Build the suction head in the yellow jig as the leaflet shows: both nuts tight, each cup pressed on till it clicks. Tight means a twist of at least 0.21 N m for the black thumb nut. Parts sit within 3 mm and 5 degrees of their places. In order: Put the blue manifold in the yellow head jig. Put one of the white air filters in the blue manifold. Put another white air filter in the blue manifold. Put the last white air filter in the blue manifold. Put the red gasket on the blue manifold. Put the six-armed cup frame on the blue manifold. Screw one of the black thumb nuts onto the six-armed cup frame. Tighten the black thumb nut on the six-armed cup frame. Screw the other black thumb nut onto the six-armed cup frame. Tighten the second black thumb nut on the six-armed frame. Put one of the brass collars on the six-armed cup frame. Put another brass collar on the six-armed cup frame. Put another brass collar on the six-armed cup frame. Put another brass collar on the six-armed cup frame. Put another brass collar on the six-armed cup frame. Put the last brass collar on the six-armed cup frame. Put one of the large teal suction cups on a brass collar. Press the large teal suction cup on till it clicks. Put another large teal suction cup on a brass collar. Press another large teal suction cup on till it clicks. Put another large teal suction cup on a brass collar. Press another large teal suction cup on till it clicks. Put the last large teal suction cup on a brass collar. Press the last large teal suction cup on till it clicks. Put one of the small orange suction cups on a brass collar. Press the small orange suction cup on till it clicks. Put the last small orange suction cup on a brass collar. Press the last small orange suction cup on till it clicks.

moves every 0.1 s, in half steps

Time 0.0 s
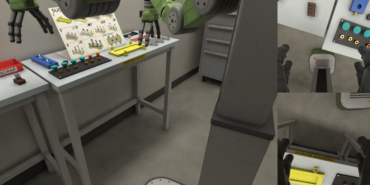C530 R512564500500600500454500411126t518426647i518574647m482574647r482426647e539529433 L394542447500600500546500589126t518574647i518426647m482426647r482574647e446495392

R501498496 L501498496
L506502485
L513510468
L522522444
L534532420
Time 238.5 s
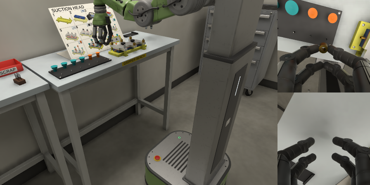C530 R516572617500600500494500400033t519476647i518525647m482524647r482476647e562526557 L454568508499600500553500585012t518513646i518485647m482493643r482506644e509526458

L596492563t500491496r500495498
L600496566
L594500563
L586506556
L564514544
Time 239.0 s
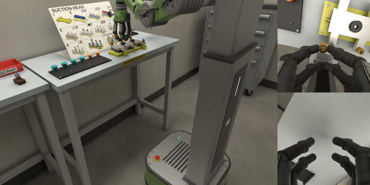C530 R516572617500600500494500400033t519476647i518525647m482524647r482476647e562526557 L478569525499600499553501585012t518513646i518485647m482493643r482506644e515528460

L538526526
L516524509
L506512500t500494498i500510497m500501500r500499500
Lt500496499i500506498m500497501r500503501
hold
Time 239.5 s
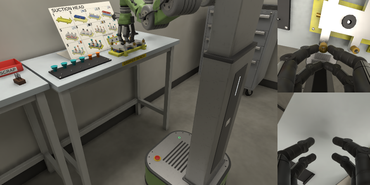C530 R516572617500600500494500400033t519476647i518525647m482524647r482476647e562526557 L481573527500600500553500585013t518513647i518485647m482492644r482507644e516531461

hold
L501500498
L501502498
L501504498
L501506498
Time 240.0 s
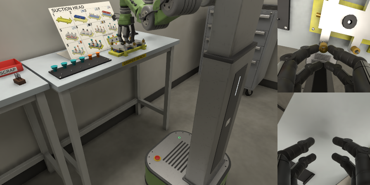C530 R516572617500600500494500400033t519476647i518525647m482524647r482476647e562526557 L481573527500600500553500585013t518513647i518485647m482490644r482509645e516531461

L501510498
L502510499
L502510499
L501510498
L501512498
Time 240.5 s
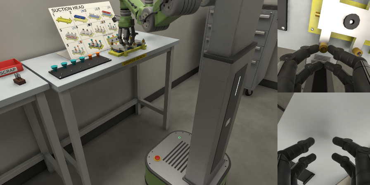C530 R516572617500600500494500400033t519476647i518525647m482524647r482476647e562526557 L481577527500600500553500585013t518513647i518485647m482490644r482509645e516533461

L501510498
L501510498
L501510496
L501510498
L501510498
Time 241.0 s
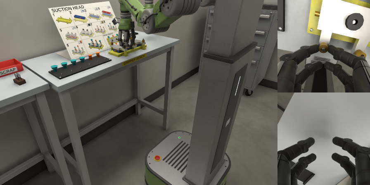C530 R516572617500600500494500400033t519476647i518525647m482524647r482476647e562526557 L481579527500600500553500585013t518513647i518485647m482490644r482509645e516534461

L501508498
hold
L501500498
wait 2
Lt500498499i500503499
Lt500499500i500500501
Lt500501500i500499500m500499500r500501500
Lt500502500i500498500m500498500r500502500
Lt500503500i500498499m500497500r500503500
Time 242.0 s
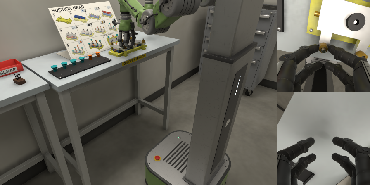C530 R516572617500600500494500400033t519476647i518525647m482524647r482476647e562526557 L481580527500600500553500585016t518515647i518483647m482489644r482510645e516535460

Lt500503500i500497500m500496500r500504500
Lt500508500i500492500m500490501r500510501
Lt500512500i500488500m500484502r500516502
Li500491500r500515502
hold
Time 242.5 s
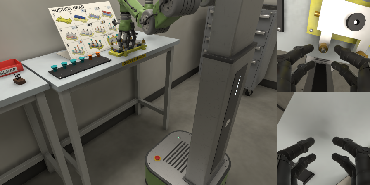C530 R516572617500600500494500400033t519476647i518525647m482524647r482476647e562526557 L481580527500600500553500585040t518528647i518472647m482474646r482526646e516535460

hold
Lm500498500
Lr500501500
hold
L501488498
L501470498
L493456494500492500500
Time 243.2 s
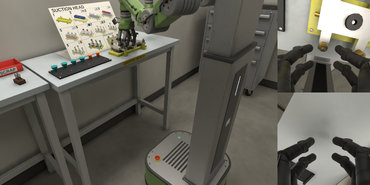C530 R516572617500600500494500400033t519476647i518525647m482524647r482476647e562526557 L481578527500600500553500585041t518529647i518471647m482471646r482529647e516534461

L479454486500478500500
L456464471500456500500
L429480457500432500500
L411492447498414499500e475494501
L406498444498406499500e472490502
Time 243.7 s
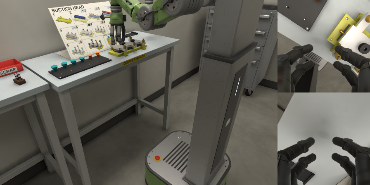C530 R516572617500600500494500400033t519476647i518525647m482524647r482476647e562526557 L468570519501600500509500600042t518529647i518471647m482471646r482529647e512530460

L410500445499402502500e470494502
L415500448499400502500e468500501
L420498452499400502500e465498505
L422498452499400502500
L424500453499400502500
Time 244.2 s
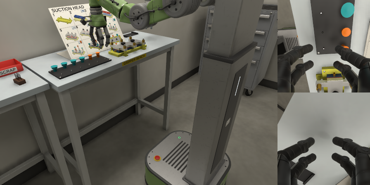C530 R516572617500600500494500400033t519476647i518525647m482524647r482476647e562526557 L445570506501600500427500568042t518529647i518471647m482471646r482529647e504530461

L425500456499400502500e456500508
L425498456498400499500e453494505
L425498456499400502500
L426498454499400502500
L424496453499400502500
